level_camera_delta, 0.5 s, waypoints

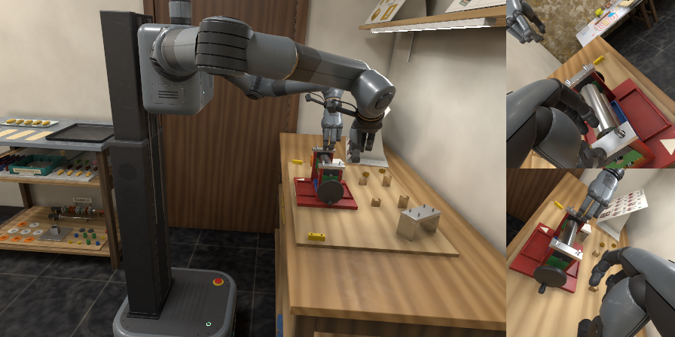R 288 295 843, 1 100 0, 31 -1 95, 28, tips 18 16 108, 27 77 109, 6 44 75, -13 40 66. L 283 357 1157, 0 100 0, 4 0 100, 27, tips 16 -25 123, 25 -67 124, 6 -68 124, -13 -40 67. Base. Camera 1283, 2 37 93, 100 -4 0

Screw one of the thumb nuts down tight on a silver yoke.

R500501497500500500499t500501500i500499501m500500500r500500500 L537500494500500500502t500500500i500497500m500499501r500500500 B500500500
